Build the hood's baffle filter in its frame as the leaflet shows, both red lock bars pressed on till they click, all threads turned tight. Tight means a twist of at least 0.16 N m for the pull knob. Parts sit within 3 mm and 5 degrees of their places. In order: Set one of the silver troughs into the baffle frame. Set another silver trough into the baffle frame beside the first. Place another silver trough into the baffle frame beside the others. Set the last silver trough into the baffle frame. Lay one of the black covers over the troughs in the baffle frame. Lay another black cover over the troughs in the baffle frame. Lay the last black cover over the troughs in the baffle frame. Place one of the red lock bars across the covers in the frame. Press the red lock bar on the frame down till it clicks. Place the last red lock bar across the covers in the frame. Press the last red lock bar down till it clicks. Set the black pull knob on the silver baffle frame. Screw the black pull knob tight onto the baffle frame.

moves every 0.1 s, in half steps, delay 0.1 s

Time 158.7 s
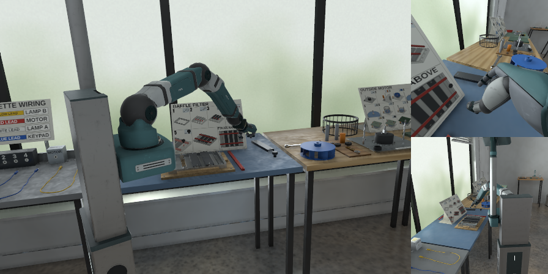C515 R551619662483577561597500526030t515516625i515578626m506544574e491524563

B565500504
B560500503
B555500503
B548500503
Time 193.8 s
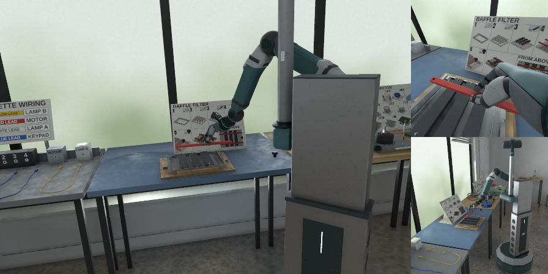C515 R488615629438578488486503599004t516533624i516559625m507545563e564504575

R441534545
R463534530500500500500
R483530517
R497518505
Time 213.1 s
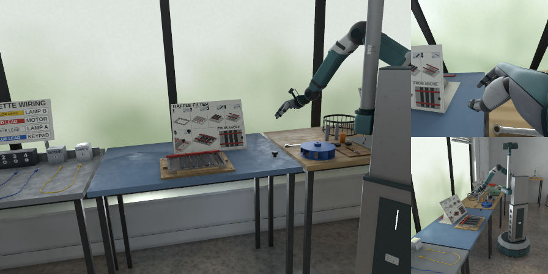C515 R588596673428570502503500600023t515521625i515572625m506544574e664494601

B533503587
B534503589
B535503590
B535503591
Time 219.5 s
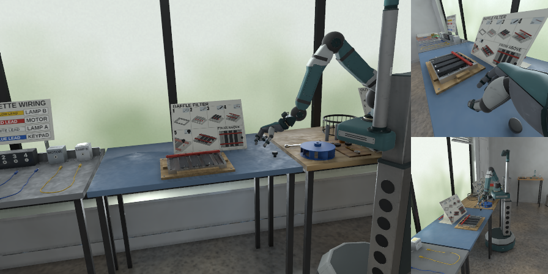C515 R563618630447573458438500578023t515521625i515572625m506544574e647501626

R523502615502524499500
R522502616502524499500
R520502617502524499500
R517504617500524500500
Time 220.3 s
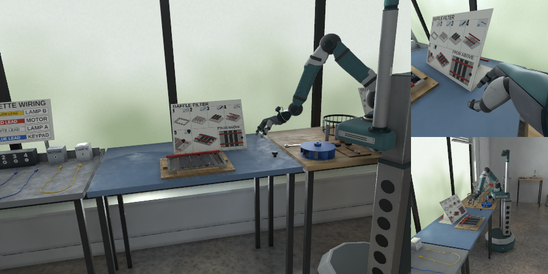C515 R569619673437574476464500593023t515521625i515572625m506544574e650504642

R506510619500520503500
R504510617501520502500
R504510617501518502500
R506510616500518503500
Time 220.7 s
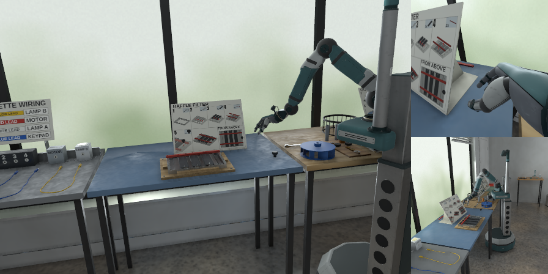C515 R569622699433573486480500598023t515521625i515572625m506544574e649511654

R504510617500518503500
R499510617500516503500
R489512611500514503500
R467514599501510504500
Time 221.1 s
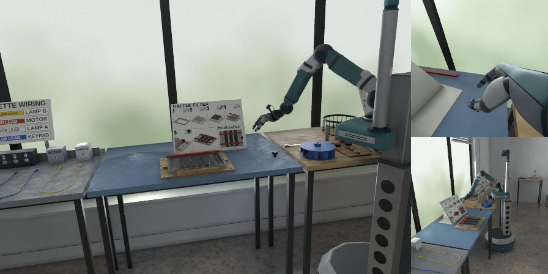C515 R569624723430571494492500600023t515521625i515572625m506544574e649519664

R444516581
R425516557501500504500
R416516539501496504500
R412516525
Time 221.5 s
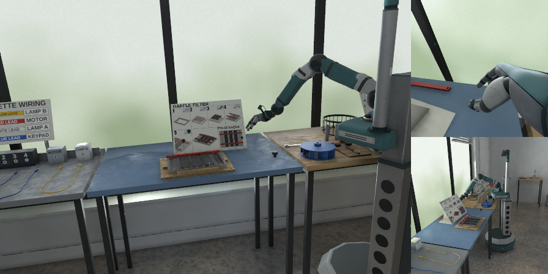C515 R556627738428570496494500600023t515521625i515572625m506544574e643533669

R413514516500494503500
R419512511500494503500
R425510506501494502500
R436508500501494502500
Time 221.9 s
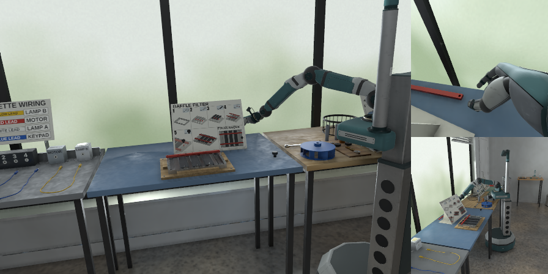C515 R541630741428569493491501600023t515521625i515572625m506544574e638544670

R445506495
R453506492500496503500
R460504491501496502500
R476502496
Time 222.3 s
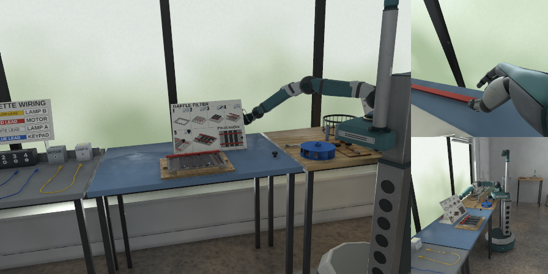C515 R530631741428568490487501599023t515521625i515572625m506544574e634556669

hold
hold
hold
R499500498
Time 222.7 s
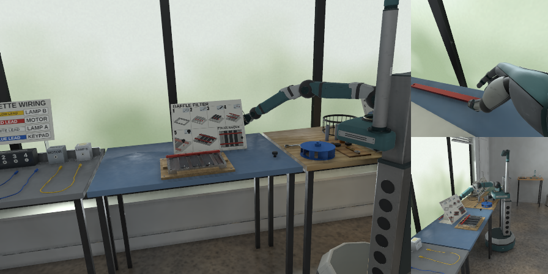C515 R527632740428568490486500599023t515521625i515572625m506544574e633560669

hold
hold
R498500501
hold
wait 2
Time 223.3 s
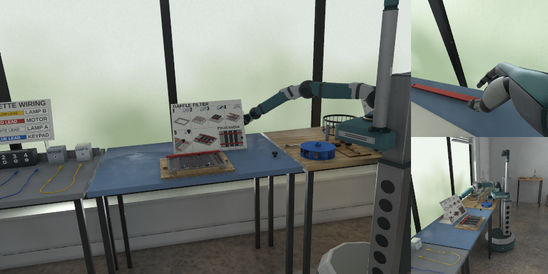C515 R526632740428568490486500599023t515521625i515572625m506544574e633560669

R500514497
R502528496
R502536496500500500500
R502530499
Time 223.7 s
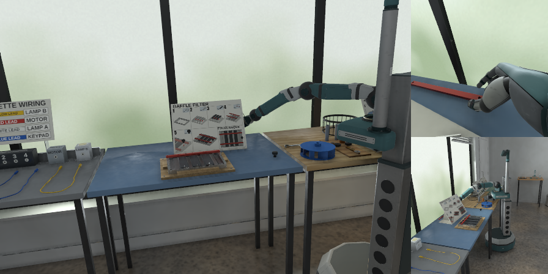C515 R526635740428568490486500599023t515521625i515572625m506544574e633562668

R502518499
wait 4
R501500502
hold
hold
hold
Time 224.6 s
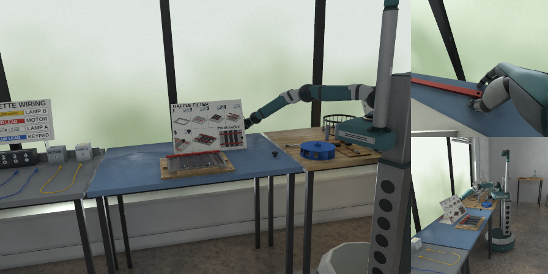C515 R527639740428568490486500599023t515521625i515572625m506544574e633565669

Rt500506500i500496500
hold
Rt500506500i500496500
Rt500505500i500495500
Rt500505500
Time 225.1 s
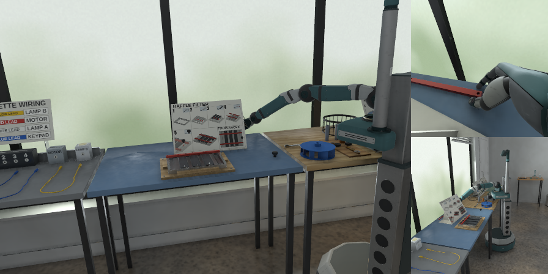C515 R527639740428568490486500599013t515528625i516568625m506544574e633565669

Rt500505500i500495500
Rt500504500i500495500
Rt500505500i500495500
Rt499505500i500495500
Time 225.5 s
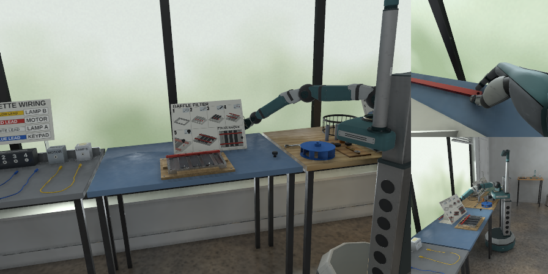C515 R527639740428568490486500599006t516532625i516562626m506544574e633565669

Rt500501500i500499500
Rt500505498i501494498m500500499
Rt501510496i502489496m500500497
Rt501513495i502487495
Ri502488496m500500497
R513498503t501513496m500500497
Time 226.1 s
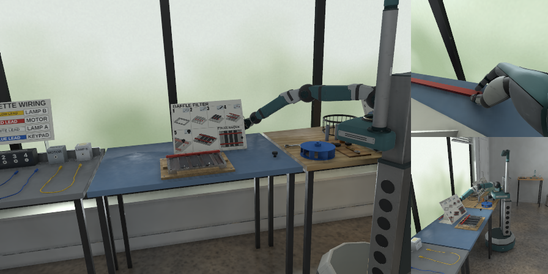C515 R527639740428568490486500599003t516534624i516560625m506544571e633565669

R533498506501502494500m500500497
R552496510501502492500m500500497
R562496510501502492500
R564496510502502490500m500500497
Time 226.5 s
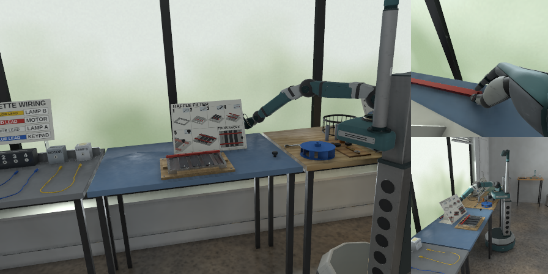C515 R534638741430571491487500599003t515534624i516560625m507544568e635559670

R567498510501502489500
R568498512501502489500m500500497
R566498511500502490500
R566498511500502490500
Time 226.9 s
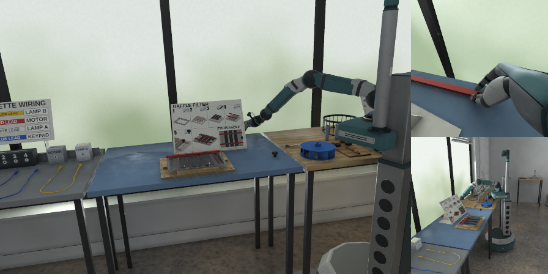C515 R550638744435576493489500599003t515534624i516560625m507544564e640545672

R566498511501502489500m500501499
R567498510501502489500
R566500511500502490500
R566500511500502490500
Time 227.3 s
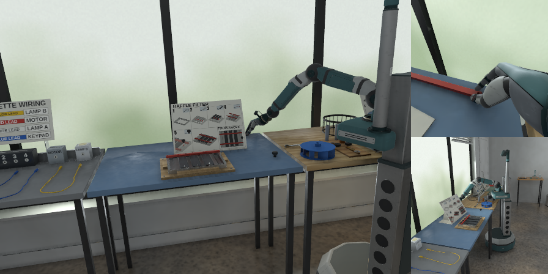C515 R563638746440580494490500600003t515534624i516560625m507545563e645538674

R567500513501502489500
R562498510501502492500
R553500509501502492500
R535500505
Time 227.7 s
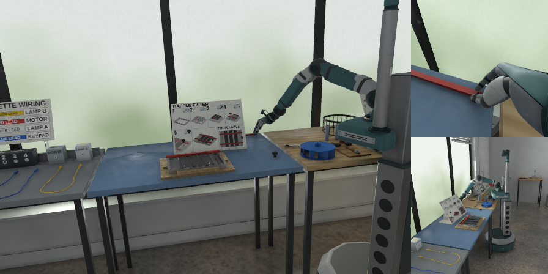C515 R576638748445584496492500600003t515534624i516560625m507545563e650532675

R517500505499500496500
hold
hold
hold
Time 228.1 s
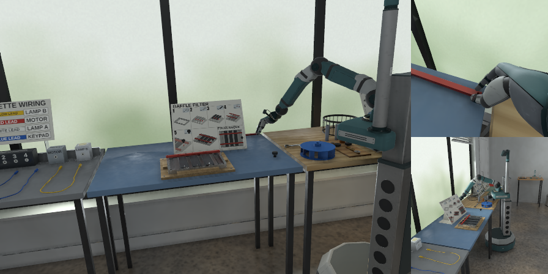C515 R578638748447585495492500600004t515534624i516560625m507545563e651531676

Rt501507498i501494498
Rt499500500i500499500
Rt500498500i500502500
Rt500496500i500504500
Rt501489500i500510500m500500502
Rt500489500i499510500m500501504
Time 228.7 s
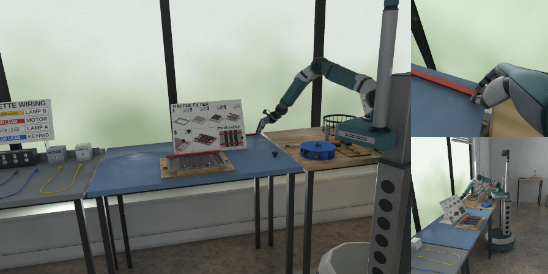C515 R578638748447585495492500600007t515532624i516563625m507545563e651531676

Rm500498508
Rm500498508
Rt500499500
Rm500500503
